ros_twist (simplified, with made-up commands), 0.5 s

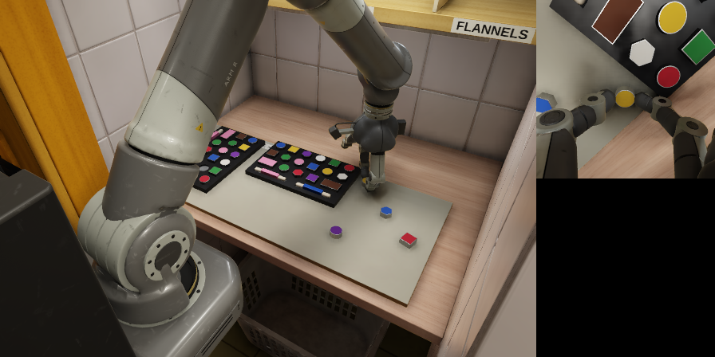R 604 -124 36, 1 1 -100, 80 60 1, 23, tips 0 -25 176, 30 125 157, 0 21 178, -30 124 157. Camera -145 -361 647, 64 45 -63, 55 -83 -4

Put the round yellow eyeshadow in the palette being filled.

twist: {linear: {x: -0.015, y: 0.036, z: 0.061}, angular: {x: 0.00, y: 0.00, z: 0.00}}
gripper: {position: 0.008}
thumb: {thumb_x: 0.000, thumb_y: 0.000, thumb_z: -0.001}
index: {index_x: 0.000, index_y: -0.012, index_z: 0.011}
middle: {middle_x: 0.000, middle_y: -0.004, middle_z: -0.001}
ring: {ring_x: 0.000, ring_y: -0.017, ring_z: 0.013}
